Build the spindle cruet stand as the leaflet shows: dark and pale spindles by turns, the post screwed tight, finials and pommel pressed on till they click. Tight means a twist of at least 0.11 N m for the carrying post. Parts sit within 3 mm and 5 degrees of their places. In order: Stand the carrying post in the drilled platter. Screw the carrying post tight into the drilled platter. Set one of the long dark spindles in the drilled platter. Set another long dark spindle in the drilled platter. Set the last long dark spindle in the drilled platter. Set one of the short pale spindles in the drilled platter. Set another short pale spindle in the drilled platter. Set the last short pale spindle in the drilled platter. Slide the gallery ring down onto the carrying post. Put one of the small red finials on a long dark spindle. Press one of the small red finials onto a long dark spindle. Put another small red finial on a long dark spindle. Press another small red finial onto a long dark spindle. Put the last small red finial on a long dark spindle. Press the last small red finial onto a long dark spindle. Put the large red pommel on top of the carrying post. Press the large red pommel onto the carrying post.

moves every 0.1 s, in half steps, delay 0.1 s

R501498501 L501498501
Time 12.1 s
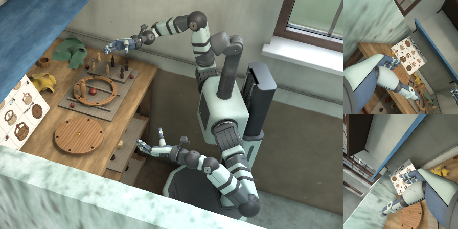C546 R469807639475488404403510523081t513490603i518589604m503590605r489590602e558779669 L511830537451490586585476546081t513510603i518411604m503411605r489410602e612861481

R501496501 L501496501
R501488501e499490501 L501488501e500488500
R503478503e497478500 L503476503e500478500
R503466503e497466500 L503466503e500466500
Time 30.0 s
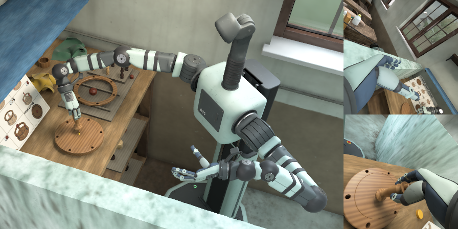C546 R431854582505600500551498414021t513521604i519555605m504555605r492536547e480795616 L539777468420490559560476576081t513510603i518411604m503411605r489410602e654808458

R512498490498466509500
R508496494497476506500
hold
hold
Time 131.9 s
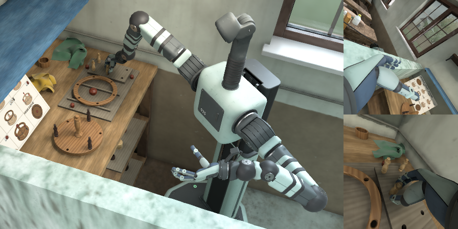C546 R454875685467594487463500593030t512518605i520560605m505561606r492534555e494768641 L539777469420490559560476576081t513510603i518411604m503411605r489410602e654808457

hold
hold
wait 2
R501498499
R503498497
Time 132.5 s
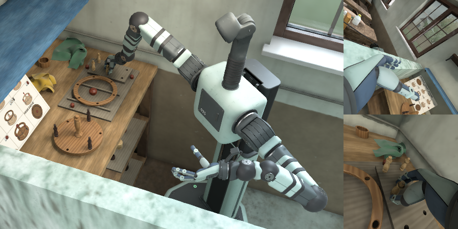C546 R454876685467594487463500593030t512518605i520560605m505561606r492534555e494768641 L539777469420490559560476576081t513510603i518411604m503411605r489410602e654808457

hold
hold
hold
Rt500504500i500496500m500495499
Rt500506500i500495500m500494499
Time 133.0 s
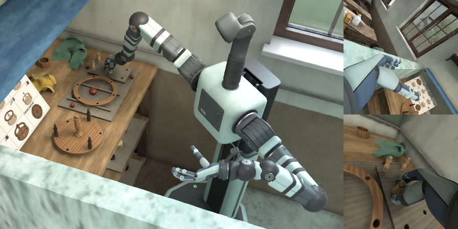C546 R454875685467594487463500593028t512519605i520559605m505560606r492534555e494768641 L539777469420490559560476576081t513510603i518411604m503411605r489410602e654808457

Ri500495500m500494500
Rt500505500i499495500m500495500
Rt500504500i500495500m500495500
Rt500505500i500495500m500495500
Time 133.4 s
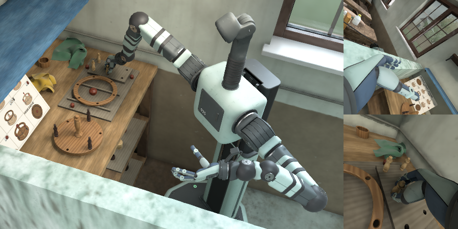C546 R454875685467594487463500593015t512525605i520553605m505552605r492534555e494768641 L539777469420490559560476576081t513510603i518411604m503411605r489410602e654808457

Rt500503500i500494500m500495500
Rt500502499i499499499m500499499
Rt501509497i499497498m500497498
Rt502516495i499494498m500494497r500500498
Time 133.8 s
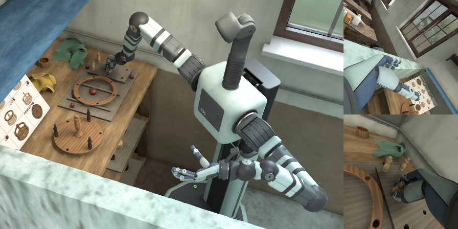C546 R454875685467594487463500593012t512526605i520551605m505551605r492534555e494768641 L539777469420490559560476576081t513510603i518411604m503411605r489410602e654808457

Rt502518494i499492498m500492497
Ri498492497m500492496r500500497
R503494500i498491497m499491496
R503486500r500500498
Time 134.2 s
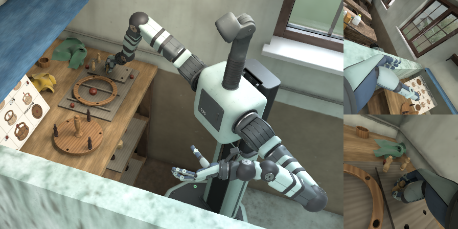C546 R454875685467594487463500593010t513528604i520551605m505551605r492534552e494768641 L539777469420490559560476576081t513510603i518411604m503411605r489410602e654808457

R501478499r500500498
R503474500t501511496i499494498m500493497r500500498
R501470501r500500498
R501466501499502501500r500500498
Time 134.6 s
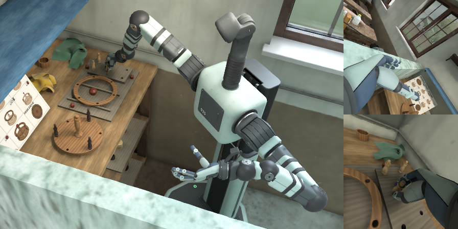C546 R454870685467594487463500593011t512527604i520550605m505551605r492534550e495764639 L539777469420490559560476576081t513510603i518411604m503411605r489410602e654808457

R501470501r500501498
R503486500500500500500
hold
hold
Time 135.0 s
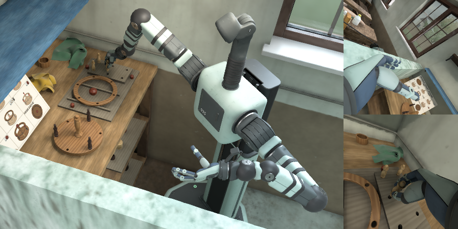C546 R454867685467593487463500593011t512527604i520550605m505551605r492535548e496762637 L539777468420490559560476576081t513510603i518411604m503411605r489410602e654808457

Rm500494498r500501499
hold
R501496499
R500484492
R498470479
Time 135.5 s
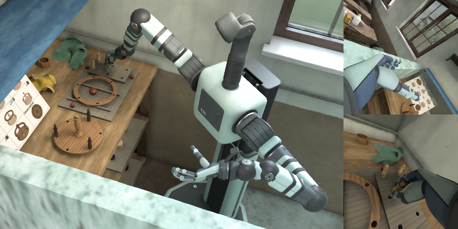C546 R454866684467593487463500593011t512527604i520550605m505551605r492536547e496761636 L539777469420490559560476576081t513510603i518411604m503411605r489410602e654808457

R494466459
R489470438
R484470417
R480470406
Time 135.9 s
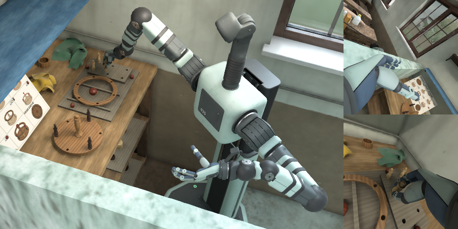C546 R452860674467593487463500593011t512527604i520550605m505551606r492536547e497754627 L539777469420490559560476576081t513510603i518411604m503411605r489410602e654808457

R480470403
R480470400500498500500
R480470400500496500500
R479468399501494501500
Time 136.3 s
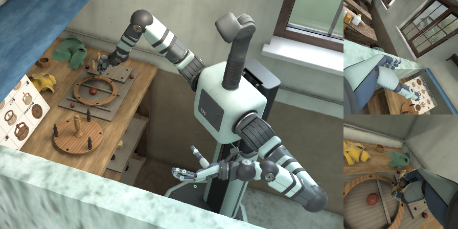C546 R447854652467593487462500593011t512527604i520550605m505551606r492536547e498748610 L539777468420490559560476576081t513510603i518411604m503411605r489410602e654808457

R479470402
R479470399500496500500
R479470399500494500500
R479468402500494500500
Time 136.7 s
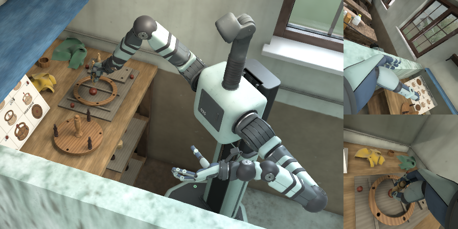C546 R443847631467593486459499591011t512527604i520550605m505551606r492536547e503744594 L539777468420490559560476576081t513510603i518411604m503411605r489410602e654808458

R479468402500496500500
R479470402500496500500
R477470400500494500500
R477470400
